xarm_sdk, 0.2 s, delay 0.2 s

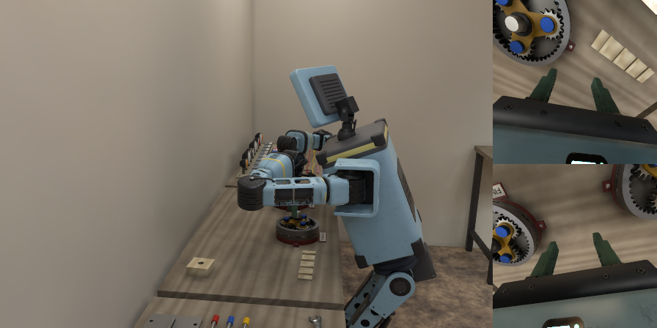R 374 -232 150, 0 0 -100, -14 99 0, 60. L 283 81 161, -1 -1 -100, -43 90 0, 60. Base. Camera -66 1849 831, 28 -92 -26, -96 -29 -1
right.set_servo_cartesian([373.7, -232.2, 150.2, 179.9, -0.1, -172.1])
right.set_gripper_position(462)
left.set_servo_cartesian([282.8, 81.2, 160.8, -179.9, -0.8, -154.7])
left.set_gripper_position(461)
base.move(0.0, 0.0, 0.0)

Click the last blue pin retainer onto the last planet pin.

right.set_servo_cartesian([373.6, -232.5, 150.1, 179.9, -0.1, -172.1])
left.set_servo_cartesian([297.7, 100.9, 151.6, -180.2, -0.6, -154.7])
base.move(-0.2, -0.1, 0.0)
